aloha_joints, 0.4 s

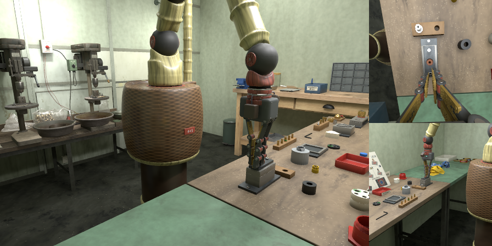R joints 10 28 36 86 0 30 77, 595 -99 908, 0 0 -100, 100 5 0, 8. Torso joints 338. Base. Camera 963 -682 1174, -74 63 -23, 65 76 -1
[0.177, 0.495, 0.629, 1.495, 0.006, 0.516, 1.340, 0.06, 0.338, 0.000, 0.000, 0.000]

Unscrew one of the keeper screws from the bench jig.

[0.170, 0.501, 0.628, 1.486, -0.011, 0.514, 0.732, 0.10, 0.338, 0.000, 0.000, 0.000]
